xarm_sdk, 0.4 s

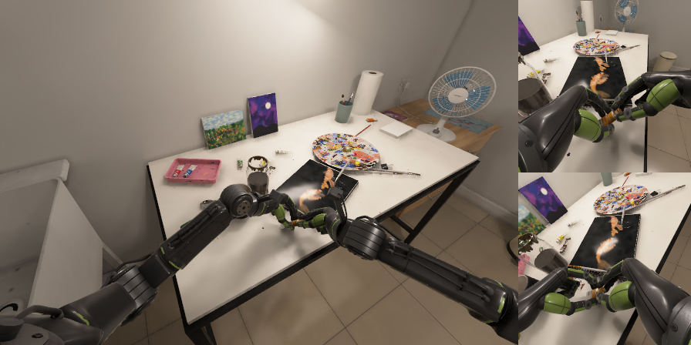R 510 7 63, 10 75 -65, 90 -35 -27, 6, tips 15 36 124, 24 57 126, 7 57 125, -10 42 57, -22 42 51. L 516 38 44, -7 -59 -80, -99 13 0, 18, tips 15 -29 125, 24 -62 126, 7 -63 125, -10 -41 59, -22 -40 53. Camera 103 24 589, 73 21 -65, 28 -96 0
right.set_servo_cartesian([509.7, 7.3, 62.9, -157.8, -45.0, 52.8])
right.set_gripper_position(55)
right.move_thumb(14.7, 35.9, 124.4)
right.move_index(23.8, 57.0, 125.6)
right.move_middle(6.7, 57.2, 125.4)
right.move_ring(-10.3, 42.1, 56.7)
right.move_little(-21.7, 41.5, 51.4)
left.set_servo_cartesian([516.3, 38.0, 43.9, -179.9, -36.7, -97.3])
left.set_gripper_position(160)
left.move_thumb(15.3, -29.2, 124.9)
left.move_index(23.5, -61.7, 125.6)
left.move_middle(6.6, -62.8, 125.4)
left.move_ring(-9.6, -41.3, 58.9)
left.move_little(-21.6, -40.4, 53.3)

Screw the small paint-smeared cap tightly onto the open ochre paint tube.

right.set_servo_cartesian([510.6, 9.0, 64.6, -138.8, -28.7, 21.5])
right.set_gripper_position(0)
right.move_thumb(15.7, 45.8, 121.1)
right.move_index(23.1, 51.6, 123.7)
right.move_middle(6.3, 52.7, 123.4)
right.move_ring(-10.1, 42.0, 56.7)
right.move_little(-21.1, 40.8, 52.0)
left.set_servo_cartesian([516.4, 38.3, 43.4, -179.9, -36.7, -97.3])
left.set_gripper_position(27)
left.move_thumb(15.9, -36.4, 123.0)
left.move_index(22.9, -57.5, 124.3)
left.move_middle(6.0, -60.7, 124.9)
left.move_ring(-9.7, -40.7, 59.3)
left.move_little(-21.4, -40.4, 53.3)
